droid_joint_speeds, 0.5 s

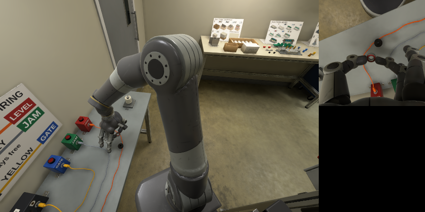R joints 6 20 36 119 -30 53 -99, 462 198 94, -1 0 -100, -58 82 0, 20, tips 0 -24 158, 30 95 176, 0 19 160, -30 94 176. Torso joints 741. Base. Camera 13 125 750, 63 -27 -73, -40 -92 0

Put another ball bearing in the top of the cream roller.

[0.13, 0.32, -0.12, -0.59, -0.19, 0.36, -0.54, 0.97, 0.000, 0.000, 0.000, 0.000, 0.000, 0.000, 0.000, 0.000, 0.000, 0.000, 0.000, 0.000, 0.000, 0.000, 0.000, 0.000]
